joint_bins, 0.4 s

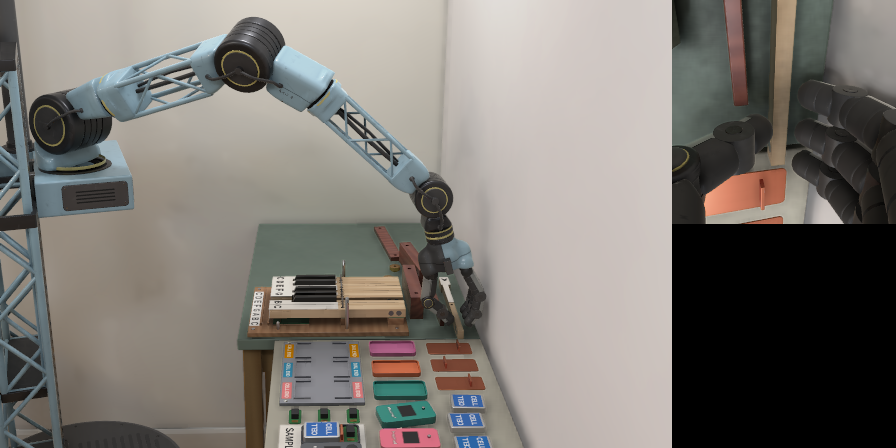R joints 46 65 24 74 -31 33 4, 810 -460 41, 24 -7 -97, 92 -29 25, 16, tips 0 -21 176, 30 18 178, 0 18 178, -30 18 178. Torso joints 581. Camera 5 -2009 833, 30 90 -32, 95 -32 0

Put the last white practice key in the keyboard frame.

127 131 127 126 128 126 128 27 128 128 128 128 128 128 128 128 128 128 128 128 128
